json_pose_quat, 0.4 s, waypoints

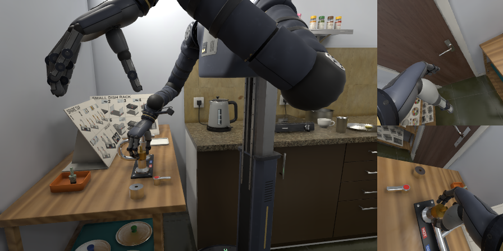R 368 -113 84, 0 -1 -100, 85 52 -1, 41, tips 15 18 124, 24 75 125, 7 75 125, -10 40 66, -22 39 59. L 494 359 376, 0 0 -100, -100 0 0, 96, tips 15 12 123, 21 -106 124, 4 -106 125, -13 -107 122, -28 -104 102. Base. Camera 491 762 392, -34 -91 -22, -94 35 -1
{"right": {"position": [0.368, -0.113, 0.084], "rotation": [0.002, 0.488, 0.873, -0.005], "gripper": 0.041, "thumb": [0.015, 0.018, 0.124], "index": [0.024, 0.075, 0.125], "middle": [0.007, 0.075, 0.125], "ring": [-0.010, 0.040, 0.066], "little": [-0.022, 0.039, 0.059]}, "left": {"position": [0.494, 0.359, 0.376], "rotation": [0.000, 0.708, -0.707, 0.000], "gripper": 0.096, "thumb": [0.015, 0.012, 0.123], "index": [0.021, -0.106, 0.124], "middle": [0.004, -0.106, 0.125], "ring": [-0.013, -0.107, 0.122], "little": [-0.028, -0.104, 0.102]}, "base": [0.000, 0.000, 0.000]}

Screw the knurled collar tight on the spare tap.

{"right": {"position": [0.368, -0.113, 0.085], "rotation": [0.000, 0.135, 0.991, -0.001], "index": [0.024, 0.074, 0.125], "middle": [0.007, 0.074, 0.125]}}
